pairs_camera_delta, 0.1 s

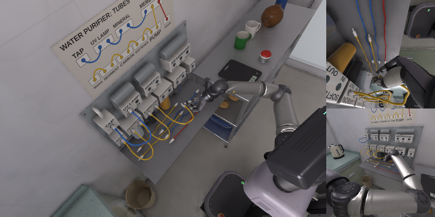R 117 -14 945, -98 11 19, 21 76 61, 3, tips 13 28 104, 13 49 105, 6 38 53, -8 36 46. Base. Camera 1786, -15 -51 -85

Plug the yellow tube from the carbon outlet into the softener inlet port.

position x=-38 y=-15 z=-5 rotation rx=+8.8 ry=-8.0 rz=-3.2 grip=-3 thumb thumb_x=+2 thumb_y=+14 thumb_z=-5 index index_x=+2 index_y=-14 index_z=-5 middle middle_x=+0 middle_y=+0 middle_z=+0 ring ring_x=+0 ring_y=+0 ring_z=+0
